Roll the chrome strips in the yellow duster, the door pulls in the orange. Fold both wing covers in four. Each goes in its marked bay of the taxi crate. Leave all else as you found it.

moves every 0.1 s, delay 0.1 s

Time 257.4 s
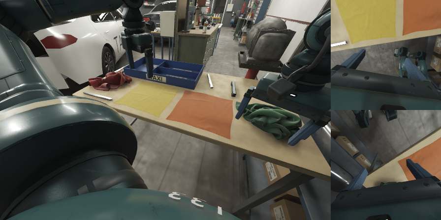C540 R567562303500600500431500573110e604519239 L481551365499600499569500427110e418506325 E546540

hold
E490504
E466513
E432526
E400539
E379547
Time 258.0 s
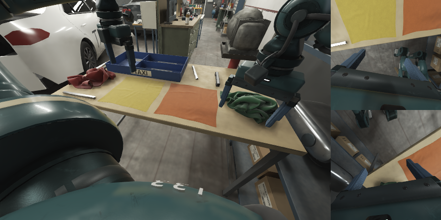C545 R548560317500600500417500555110e599518263 L451549357499600499583500445110e399505304 E533545

E374548
E387543
E416532
hold
hold
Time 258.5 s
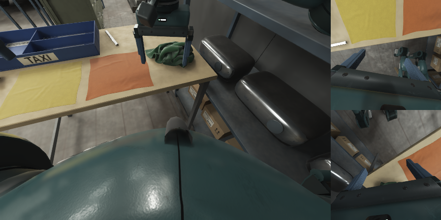C557 R498557331500600500400500504110e570514311 L393546315500600499600500496110e377501243 E502557

hold
hold
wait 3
R500499500 L500499500
R500494500e500494500 L500494500e500494500
R500487500e500487500 L500487500e500487500
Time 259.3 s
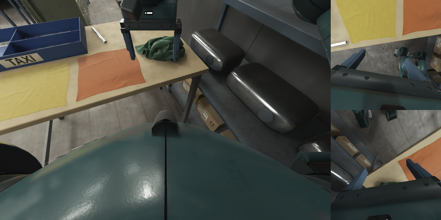C558 R496556331500600500400500502110e568513312 L391545312500600499600500498110e377500240 E500558

R500480500e500481500 L500480500e500481500
R500476500e499478500 L500476500e501477500
R500474500e499476499 L500474500e501476500
R500477500e500477500 L500477500e500478500
R500478500e500478500 L500479500e500479500
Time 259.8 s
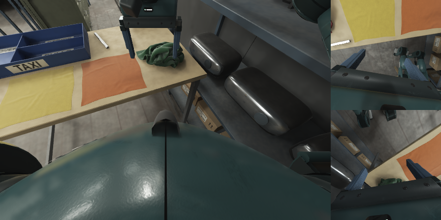C558 R496555331500600500400500502110e568513312 L391544312500600499600500498110e377500240 E500558

R500480500e500480500 L500480500e500479500
R500479500e500479500 L500479500e500479500
R500479500e500479500 L500479500e500479500
R500479500e500479500 L500480500e500479500
R500480500e500479500 L500479500e500479500
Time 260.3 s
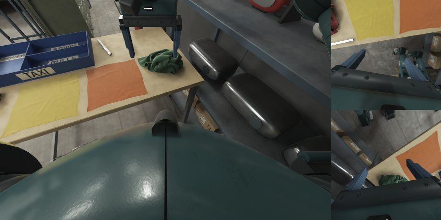C558 R496555331500600500400500502110e568512312 L391544313500600499600500498110e377499240 E500558

R500483500e501481500 L500482500e499481500
R500489500e501485501 L500488500e498485500
hold
R500499500
hold
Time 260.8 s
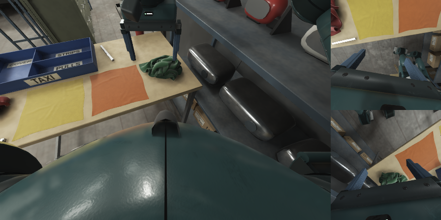C558 R496557331500600500400500502110e568514312 L391546312500600499600500498110e377501240 E500558

hold
hold
hold
L500500500 B502503502
B504507506
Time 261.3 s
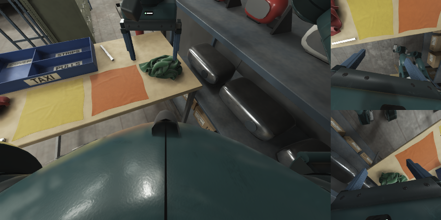C558 R496557331500600500400500502110e568514312 L391545312500600499600500498110e376501240 E500558

B507512510
B509517514
B512521517
B514525521
B516528523
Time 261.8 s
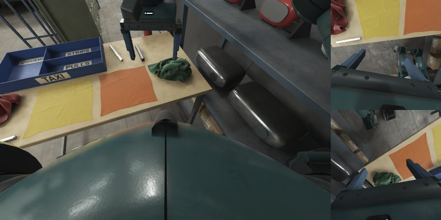C558 R496557331500600500400500502110e568514312 L391545312500600499600500498110e376501240 E500558

B517531526
B518534528
B519536530
B520538531
B521538531
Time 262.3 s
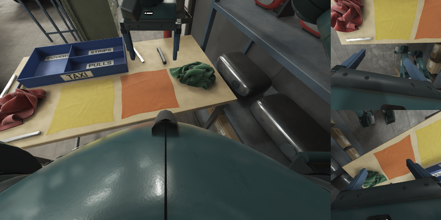C558 R496557331500600500400500502110e571514310 L391545312500600499600500498110e379501240 E500558

B521538531
B521538532
B520538532
B519536530
B519534528
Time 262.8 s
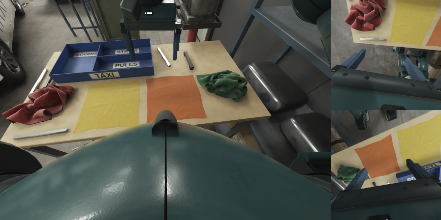C558 R496557331500600500400500502110e571514310 L392546312500600499600500498110e379501240 E500558

R501500500 B518532526
B516529524
B514525521
B512521518
B510517514
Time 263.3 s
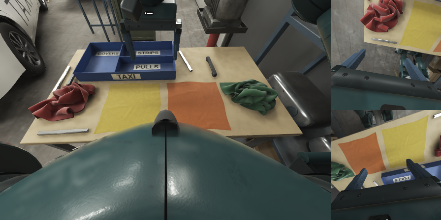C558 R496557331500600500400500502110e570514311 L392546312500600499600500498110e378501240 E500558

B507513511
B505509507
hold
hold
hold
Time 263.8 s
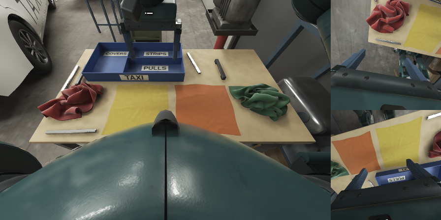C558 R496557331500600500400500502110e568514312 L392546312500600499600500498110e377501240 E500558

hold
hold
hold
E499488
E499467
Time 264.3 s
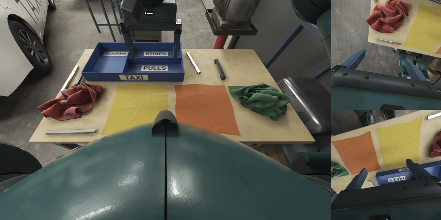C557 R496557330500600500400500502110e568514312 L391546312500600499600500499110e377501240 E500557

E500449
E500448
hold
hold
hold
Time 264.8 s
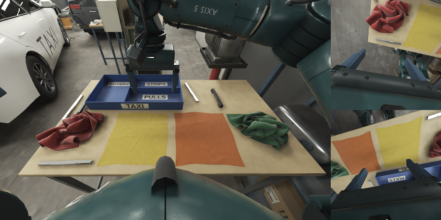C545 R495560328500600500400500501110e568517310 L391549310500600499600500499110e377505237 E500546

hold
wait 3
B502501500
B512506500
B526513500
B538518499
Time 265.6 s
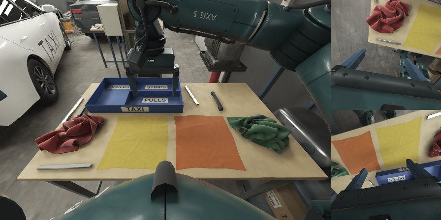C544 R495560328500600500400500501110e566518313 L391549310500600500600500499110e375505240 E500545

B540519499
B532516499
B518509500
hold
hold
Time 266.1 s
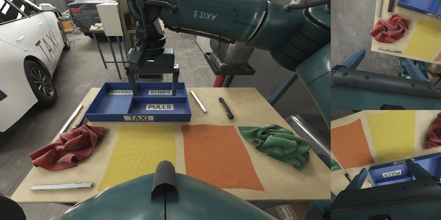C545 R495561328500600499400500501110e568518309 L391550309500600499600500499110e377505236 E500545

hold
hold
hold
hold
R501500500
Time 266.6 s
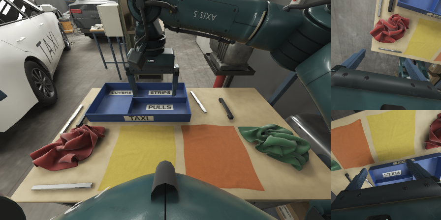C545 R495561328500600500400500501110e568518310 L391549309500600499600500499110e377505237 E500545

R503501501500503500500 L500502499500501500500
R507502503500506500497 L501505498500503500496
R512504505499510501500 L502507497500505500500
R517505507499513501495 L503509496500507500500
R521506508499516501500 L504511495500509500500
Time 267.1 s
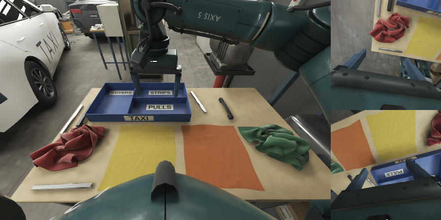C545 R498561329499600499400499510107e571518310 L392551309500600499600500495106e376507236 E500545

R523507509499517501497 L503513494500509500494
R524507509498518501500 L503514493500509500500
R524507510498519501500 L504513493500510500497
R523507510499519501500 L504513494500510500500
R523507509499518501495 L504513494500510500497
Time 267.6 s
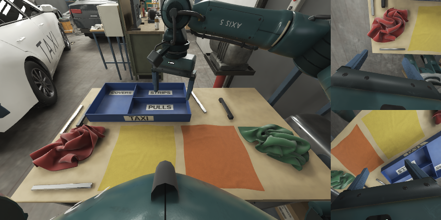C545 R512565334496600497410498544101e584521308 L394558305500600500597500476097e373515233 E500545

R524507509499518501500 L504514493500510500500
R524507510499518501497 L504514493499509501497
R524507510499518501500 L503513494499509501500
R524507510499518501497 L503513494500510500497
R524507510499519501500 L504513493500510500500
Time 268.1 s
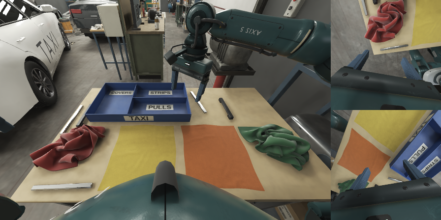C545 R525569339493600497430497572090e594524304 L396566301500600499591500459088e372518230 E500545

R523506510499519501497 L504513493500510500497
R524507510499519501500e515501492 L503514494500510500500
R524507510498518501497 L503513494500510500496
R524507510499518501500 L504513494500510500500
R524507510499519501500 L504513494500509500497
